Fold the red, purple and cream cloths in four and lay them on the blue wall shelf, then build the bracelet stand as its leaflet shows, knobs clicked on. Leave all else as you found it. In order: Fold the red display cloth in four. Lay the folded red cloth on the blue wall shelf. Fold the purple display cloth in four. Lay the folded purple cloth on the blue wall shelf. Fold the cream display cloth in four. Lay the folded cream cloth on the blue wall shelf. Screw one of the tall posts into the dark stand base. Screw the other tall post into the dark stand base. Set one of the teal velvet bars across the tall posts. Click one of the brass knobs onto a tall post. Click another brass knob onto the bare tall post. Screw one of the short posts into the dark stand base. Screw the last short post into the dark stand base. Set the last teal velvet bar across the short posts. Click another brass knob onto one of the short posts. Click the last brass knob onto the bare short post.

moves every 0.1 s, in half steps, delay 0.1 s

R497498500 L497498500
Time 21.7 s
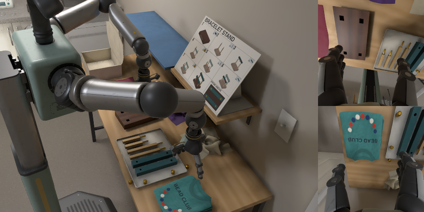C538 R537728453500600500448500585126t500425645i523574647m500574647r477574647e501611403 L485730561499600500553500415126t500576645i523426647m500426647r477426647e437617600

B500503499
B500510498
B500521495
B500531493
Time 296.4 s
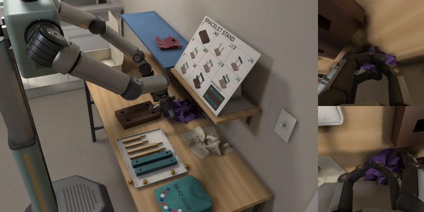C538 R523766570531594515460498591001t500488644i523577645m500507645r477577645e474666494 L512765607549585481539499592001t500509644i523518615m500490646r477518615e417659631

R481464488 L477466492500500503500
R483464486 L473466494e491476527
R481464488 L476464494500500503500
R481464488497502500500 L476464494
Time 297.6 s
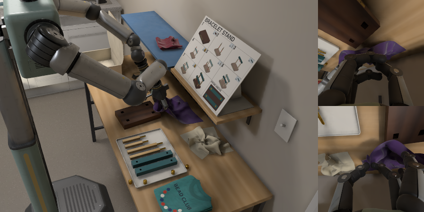C538 R512744564528595513460500592001t500488644i523577645m500507645r477577645e478663482 L498743603541590483537501593001t500509644i523518615m500490646r477518615e410645647

R481466491 L476464491503498506500
R481466491 L478462491503498506500
R483468489497502503500e511484502 L477466492502498507500
R484472491e514478505 L483470492
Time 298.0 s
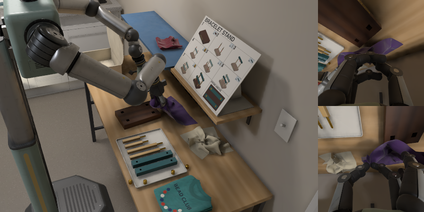C538 R508737562527596512460500592001t500488644i523577645m500507645r477577645e479662481 L493736601538591485536500593001t500509644i523518615m500490646r477518615e408641649

R487476493t500507497m500491496e513478504 L486476495502500504500
R491486495500500503500t500506498m500492497e510482501 L490484496
R494490497e509486503 L494488495
R497496497499500501500e504492504
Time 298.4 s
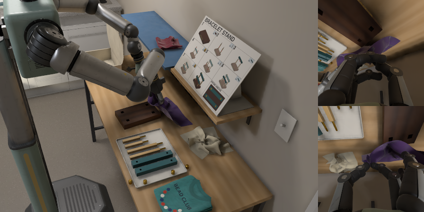C538 R506733561525596511460500592001t500488644i523577645m500507645r477577645e482658481 L491732600535593486535501594001t500509644i523518615m500490646r477518615e408638650

hold
hold
hold
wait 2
R497494497 L496494499501500501500
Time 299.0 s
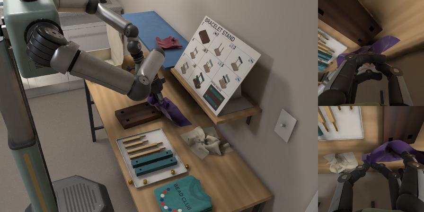C538 R506732561525596511460500592001t500488645i523577645m500507645r477577645e482657482 L491731600535593486535501594001t500509644i523518615m500490646r477518615e408638651

R496488496e510484501 L494488500
R493478493e517470499 L493478499502500504500
R491470489499500501500e518464498 L489470498
R487462488499500504500e520460499 L483460495503500506500
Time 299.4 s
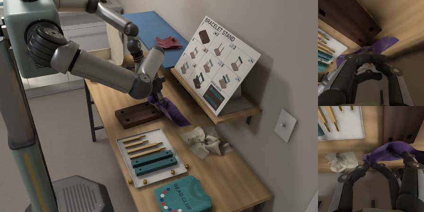C538 R506730561525596511460500592001t500488645i523577645m500507645r477577645e484654481 L490729600534593487535501594001t500509644i523518615m500491646r477518615e409637651

R485456486499500504500e523446499 L479454496503500508500e513468501
R483454484497500503500e525436499 L476454496505500510500
R481454482499502504500t500507497m500491496e523434499 L474454495505500510500
R478458482497502506500m500492497e518440498 L474456492503500508500
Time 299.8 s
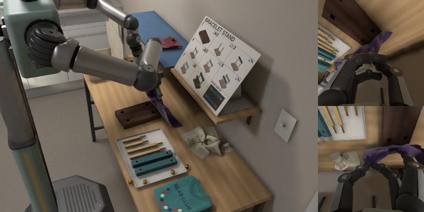C538 R503721558523597510460500592001t500488645i523577645m500507645r477577645e489643480 L486720600529595489535500594001t500509644i523518615m500491646r477518615e410631652

R480460484t500508497m500489496e514444500 L474458492503500508500
R477460484499500504500t500506498m500492497e511448500 L473460491505500510500
R474462484497500506500t500507497e510450498 L471460490503500508500
R473464482497500506500m500491496e507454504 L470462488503500508500e510468495
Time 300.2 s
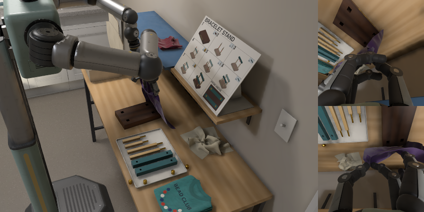C538 R498713555520598509460500592001t500488645i523577645m500506645r477577645e493630479 L480712598523597491535500594001t500509644i523518615m500491646r477518615e411625652

R471466484496500504500e506454500 L469464490503500508500e513454495
R470466483497500506500e504452498 L466466487503500508500e514450494
R465468481497500506500e504450496 L463468484503500508500e511450497
R464470480497500506500e503456497 L463470484503500508500e510452493
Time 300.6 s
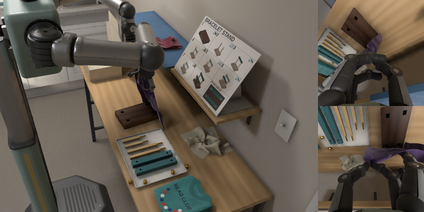C538 R492705552516598507460500592001t500488645i523577645m500506645r477577645e494620478 L474704596517598493535500594001t500509644i523518615m500491646r477518615e413616652

R461470480497500506500e500456497 L460468484503500508500e508450491
R461470480497500506500e499454499 L457470484503500508500e507450490
R461474480e497456500 L458474483503500508500e505452491
R464478483497500503500e496458502 L463478484502500507500e507454487
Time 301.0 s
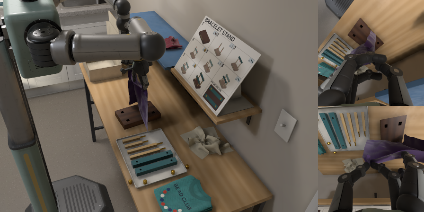C538 R485699548512599505460500592001t500488645i523577645m500506645r477577645e494609477 L465698593511599496535500594001t500509644i523518615m500491646r477518615e414605650

R470484485499500504500e494460503 L470482485502500504500e505458486
R480488492499500504500e496470502 L480488489502500504500
R489492495e496480504 L487494493
R493496496e499492501 L494496497
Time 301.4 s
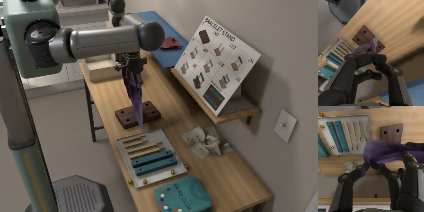C538 R478695545510599504460500592001t500488645i523577645m500506645r477577645e493601477 L459694590507600497535500594001t500509644i523518615m500491646r477518615e415597648

Re500500500
hold
hold
hold
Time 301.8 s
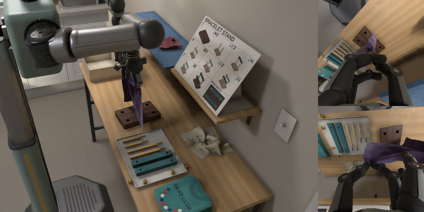C538 R478695545509599504460500592001t500488645i523577645m500506645r477577645e493600477 L459694590507600497535500594001t500509644i523518615m500491646r477518615e415597648

hold
hold
hold
hold
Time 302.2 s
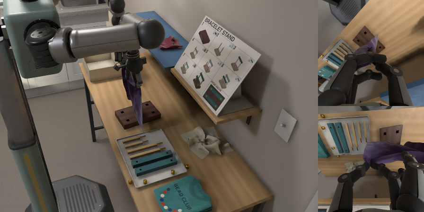C538 R478695545509599504460500592001t500488645i523577645m500506645r477577645e493600477 L458694590507600497535500594001t500509644i523518615m500491646r477518615e415597648

hold
hold
hold
hold
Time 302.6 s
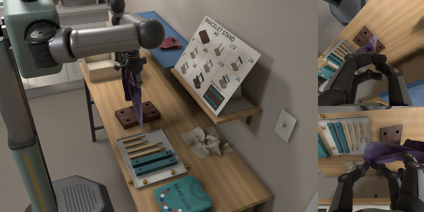C538 R478695545509599504460500592001t500488645i523577645m500506645r477577645e493600477 L458694590507600497535500594001t500509644i523518615m500491646r477518615e415597648

hold
hold
hold
hold
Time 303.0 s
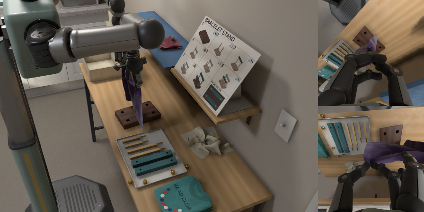C538 R478695545509599504460500592001t500488645i523577645m500506645r477577645e493600477 L458694590507600497535500594001t500509644i523518615m500491646r477518615e415597648

hold
hold
hold
hold
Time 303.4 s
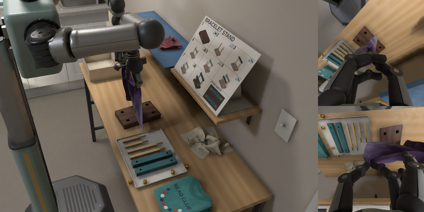C538 R478695545509599504460500592001t500488645i523577645m500506645r477577645e493600477 L458694590507600497535500594001t500509644i523518615m500491646r477518615e415597648

hold
hold
hold
hold
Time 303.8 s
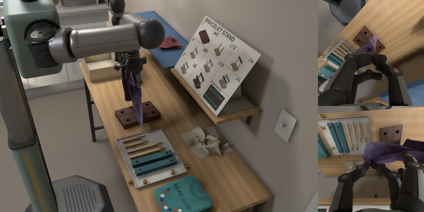C538 R478695545509599504460500592001t500488645i523577645m500506645r477577645e493600477 L458694590507600497535500594001t500509644i523518615m500491646r477518615e415597648

hold
hold
hold
hold
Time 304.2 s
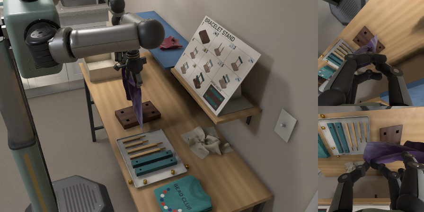C538 R478695545509599504460500592001t500488645i523577645m500506645r477577645e493600477 L458694590507600497535500594001t500509644i523518615m500491646r477518615e415597648

hold
hold
hold
hold
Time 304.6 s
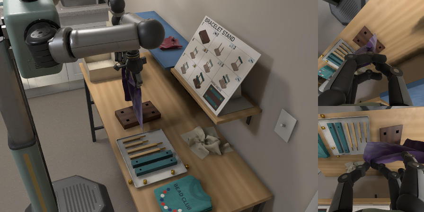C538 R478695545509599504460500592001t500488645i523577645m500506645r477577645e493600477 L458694590507600497535500594001t500509644i523518615m500491646r477518615e415597648

hold
hold
hold
hold
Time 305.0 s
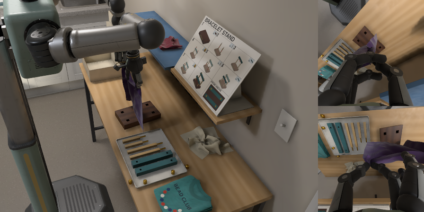C538 R478695545509599504460500592001t500488645i523577645m500506645r477577645e493600477 L458694590507600497535500594001t500509644i523518615m500491646r477518615e415597648

hold
hold
B499506500
B499516500
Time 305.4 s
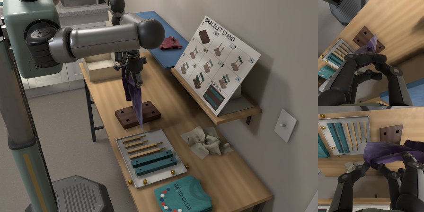C538 R478695545509599504460500592001t500488645i523577645m500506645r477577645e493600477 L458694590507600497535500594001t500509644i523518615m500491646r477518615e415597648

B498528499
B497538499
B496548500
B496554500
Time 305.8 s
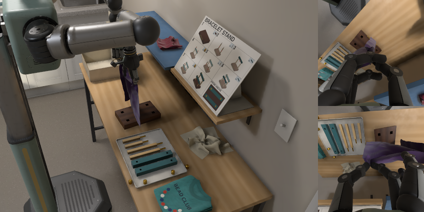C538 R472695556509599504460500592001t500488645i523577645m500506645r477577645e488600487 L453694601506600497535500594001t500509644i523518615m500491646r477518615e410597658

B496560499
B496562499
R500500497 B496562499
B496562499
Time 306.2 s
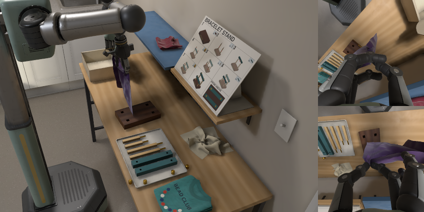C538 R459695580509599504460500592001t500488645i523577645m500506645r477577645e476600509 L440694625507600497535500594001t500509644i523518615m500491646r477518615e399597679

B496557499
B496552500
B497544500
B498536499
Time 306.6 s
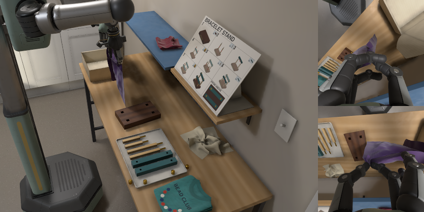C538 R448695602510599504460500592001t500488645i523577645m500506645r477577645e464600531 L429694647507600497535501594001t500509644i523518615m500491646r477518615e387597702

B498525499
B499514500
hold
hold
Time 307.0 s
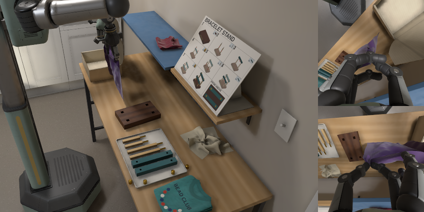C538 R444695610510599504460500592001t500488645i523577645m500506645r477577645e459600541 L425694655507600497535501594001t500509644i523518615m500491646r477518615e382597712

hold
hold
hold
hold
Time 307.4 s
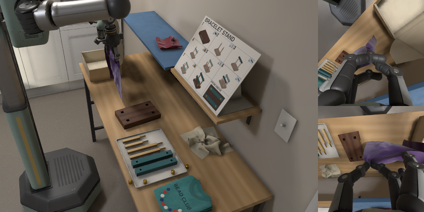C538 R445695609509599504460500592001t500488645i523577645m500506645r477577645e459600541 L426694654506600497535500594001t500509644i523518615m500491646r477518615e382597712

hold
hold
hold
hold
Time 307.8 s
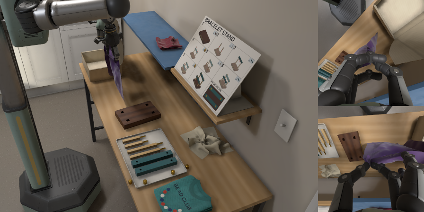C538 R444695609509599504460500592001t500488645i523577645m500506645r477577645e459600541 L425694654507600497535500594001t500509644i523518615m500491646r477518615e382597712

hold
hold
hold
hold
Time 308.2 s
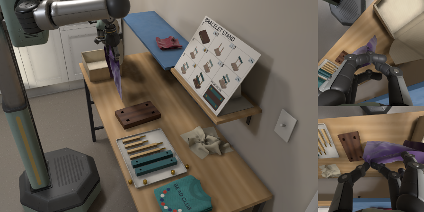C538 R444695609509599504460500592001t500488645i523577645m500506645r477577645e459600541 L425694654507600497535500594001t500509644i523518615m500491646r477518615e382597712

hold
hold
hold
hold
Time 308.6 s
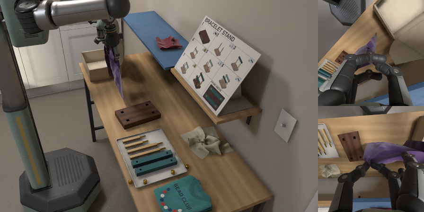C538 R444695609509599504460500592001t500488645i523577645m500506645r477577645e459600541 L425694654507600497535500594001t500509644i523518615m500491646r477518615e382597712

hold
hold
hold
hold
